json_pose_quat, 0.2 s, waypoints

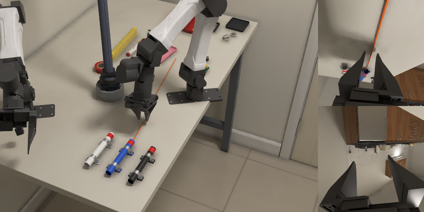R 355 -298 910, 95 2 -31, -8 98 -18, 75. L 174 97 825, 31 -17 -94, 48 87 0, 26. Camera 1327 -48 1836, -76 13 -64, 17 99 1
{"right": {"position": [0.355, -0.298, 0.910], "rotation": [0.585, -0.085, 0.805, -0.048], "gripper": 0.075}, "left": {"position": [0.174, 0.097, 0.825], "rotation": [0.174, 0.246, 0.952, -0.046], "gripper": 0.026}}

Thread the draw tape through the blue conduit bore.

{"left": {"position": [0.137, 0.117, 0.824], "rotation": [0.166, 0.244, 0.954, -0.044]}}
